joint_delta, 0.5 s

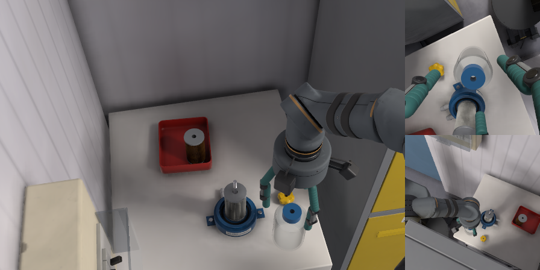R joints 22 -57 8 117 -17 64 -89, 438 109 147, 0 0 -100, -95 -31 0, 94. Torso joints 793. Camera -72 317 1089, 61 -4 -79, -14 -99 -5

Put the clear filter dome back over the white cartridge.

R512483570570549333556500
